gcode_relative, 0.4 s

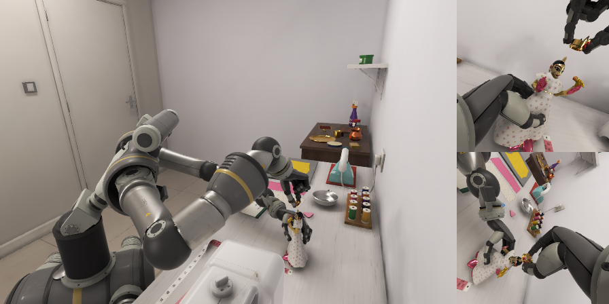R 710 -402 199, 17 -27 -95, 85 53 0, 8, tips 13 24 104, 13 51 106, 5 37 61, -8 33 54, -18 33 48. L 717 -406 75, -40 -85 -35, -88 46 -11, 31, tips 13 -18 104, 18 -61 105, 4 -61 105, -10 -61 102, -23 -64 92. Camera 339 -943 567, 29 90 -32, 95 -31 -3

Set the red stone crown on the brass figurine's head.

T1 G91 G1 X1.1 Y-1.3 Z-0.6 A0.0 B0.0 C0.0 S4.5
T2 G91 G1 X0.0 Y0.0 Z0.0 A0.0 B0.0 C0.0 S23.1
T2 M100 (thumb) 0.0 -4.4 -1.0
T2 M100 (index) 0.0 2.6 -1.0
T2 M100 (middle) 0.0 0.9 -1.0
T2 M100 (ring) 0.0 3.1 0.1
T2 M100 (little) 0.1 3.7 0.0
